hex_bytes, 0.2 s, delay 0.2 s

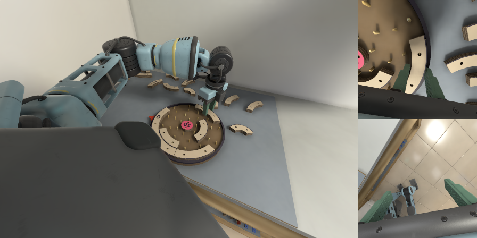R 375 226 -202, 0 100 0, 47 0 -88, 110. L 129 356 386, 0 100 0, 78 0 63, 32. Base. Head 52 47. Camera 406, 0 73 68, 100 0 0

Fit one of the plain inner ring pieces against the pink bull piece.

8008008008008008000007F88077A6800800800B64800800800800800
